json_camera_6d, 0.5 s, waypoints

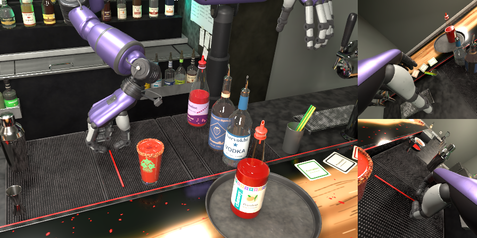R -263 117 1349, -5 84 54, -93 16 -34, 9, tips 29 57 196, 31 108 198, 10 76 129, -17 70 115, -37 68 105. L 454 -328 1373, -5 84 54, -38 -51 77, 168, tips 26 18 216, 37 -182 218, 7 -183 219, -22 -184 213, -49 -181 180. Camera 865, 5 -84 -54
{"right": {"position": [-0.263, 0.117, 1.349], "rotation": [0.374, 0.516, -0.771, -0.926, 0.163, -0.340], "gripper": 0.009, "thumb": [0.029, 0.057, 0.196], "index": [0.031, 0.108, 0.198], "middle": [0.010, 0.076, 0.129], "ring": [-0.017, 0.070, 0.115], "little": [-0.037, 0.068, 0.105]}, "left": {"position": [0.454, -0.328, 1.373], "rotation": [-0.926, 0.165, -0.340, -0.375, -0.512, 0.773], "gripper": 0.168, "thumb": [0.026, 0.018, 0.216], "index": [0.037, -0.182, 0.218], "middle": [0.007, -0.183, 0.219], "ring": [-0.022, -0.184, 0.213], "little": [-0.049, -0.181, 0.180]}}

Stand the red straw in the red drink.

{"right": {"position": [-0.265, 0.133, 1.360], "rotation": [0.367, 0.515, -0.774, -0.929, 0.164, -0.331], "gripper": 0.009, "thumb": [0.029, 0.056, 0.196], "index": [0.031, 0.107, 0.198], "middle": [0.010, 0.076, 0.130], "ring": [-0.017, 0.070, 0.115], "little": [-0.037, 0.068, 0.105]}, "left": {"position": [0.454, -0.328, 1.373], "rotation": [-0.926, 0.165, -0.340, -0.375, -0.512, 0.773], "gripper": 0.168, "thumb": [0.026, 0.018, 0.216], "index": [0.037, -0.182, 0.218], "middle": [0.007, -0.183, 0.219], "ring": [-0.022, -0.184, 0.213], "little": [-0.049, -0.181, 0.180]}}
